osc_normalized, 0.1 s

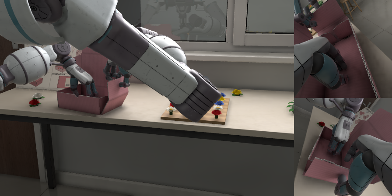R 738 -79 862, 7 15 -99, 42 89 16, 26, tips 24 26 134, 25 90 135, 8 54 93. L 751 92 772, 2 3 -100, 3 100 3, 17, tips 21 -40 152, 30 -75 153, 6 -79 154. Base. Camera -550 -611 1199, 92 28 -28, 29 -96 -2

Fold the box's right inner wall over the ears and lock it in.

[0.021, 0.101, 0.005, 0.000, 0.000, 0.000, 0.57, 0.000, 0.000, 0.000, 0.000, 0.000, 0.000, 0.000, 0.000, 0.000, 0.000, 0.000, 0.000, 0.000, 0.000, 0.000, 0.61, 0.000, 0.000, 0.000, 0.000, 0.000, 0.000, 0.000, 0.000, 0.000, 0.000, 0.000, 0.000]
